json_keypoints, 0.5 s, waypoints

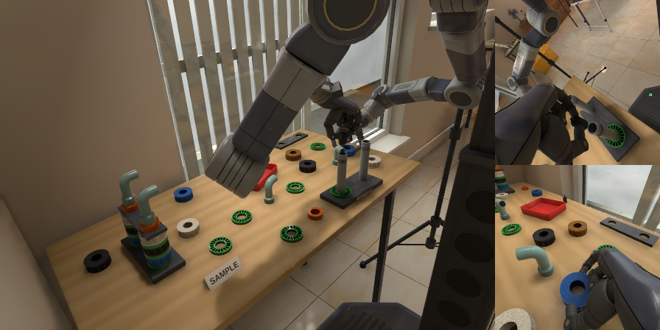R 376 -277 17, -30 52 -80, 87 50 0, 32, tips 15 15 112, 16 78 113, 6 45 62, -10 43 56, -22 42 50. L 232 -31 186, 2 -3 -100, 34 94 -2, 5, tips 18 -32 106, 18 -59 108, 6 -45 63, -10 -43 56, -22 -42 51. Base. Camera -208 634 534, 70 -54 -46, -65 -76 -9
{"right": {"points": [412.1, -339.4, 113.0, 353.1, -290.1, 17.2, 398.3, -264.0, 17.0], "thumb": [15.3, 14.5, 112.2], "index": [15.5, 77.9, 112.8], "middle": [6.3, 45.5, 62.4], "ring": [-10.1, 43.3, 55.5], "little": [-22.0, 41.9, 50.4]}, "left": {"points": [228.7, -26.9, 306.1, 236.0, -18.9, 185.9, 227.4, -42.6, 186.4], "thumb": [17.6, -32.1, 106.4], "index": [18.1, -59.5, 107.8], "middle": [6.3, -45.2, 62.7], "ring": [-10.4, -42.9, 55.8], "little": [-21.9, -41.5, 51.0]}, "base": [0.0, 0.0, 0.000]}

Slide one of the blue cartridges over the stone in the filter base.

{"right": {"points": [412.1, -339.3, 113.1, 359.8, -286.2, 17.3, 391.7, -267.8, 17.2], "thumb": [15.6, 22.4, 111.0], "index": [15.8, 70.1, 111.1], "middle": [6.4, 45.5, 62.3], "ring": [-10.3, 43.6, 55.3], "little": [-21.4, 41.4, 50.8]}, "left": {"points": [228.0, -25.3, 287.5, 234.4, -19.8, 167.4, 227.6, -38.6, 167.8], "thumb": [18.1, -34.7, 104.0], "index": [19.2, -52.9, 104.9], "middle": [6.4, -44.6, 62.7], "ring": [-10.1, -42.4, 56.0], "little": [-21.3, -40.7, 51.5]}, "base": [0.0, -0.1, 0.000]}
